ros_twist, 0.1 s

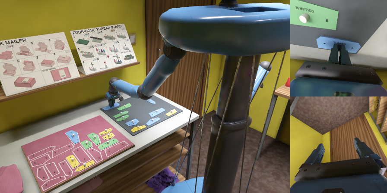R 341 -490 173, 57 0 -82, 0 100 0, 94. L 627 468 33, 32 13 -94, -37 93 1, 11. Base. Camera -814 637 846, 85 -26 -46, -30 -95 -2

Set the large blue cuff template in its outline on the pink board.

right_twist: {linear: {x: 0.000, y: 0.000, z: 0.000}, angular: {x: 0.00, y: 0.00, z: 0.00}}
right_gripper: {position: 0.094}
left_twist: {linear: {x: -0.115, y: 0.063, z: 0.105}, angular: {x: -0.04, y: -0.01, z: -0.17}}
left_gripper: {position: 0.000}
cmd_vel: {linear: {x: 0.000, y: 0.000}, angular: {z: 0.00}}
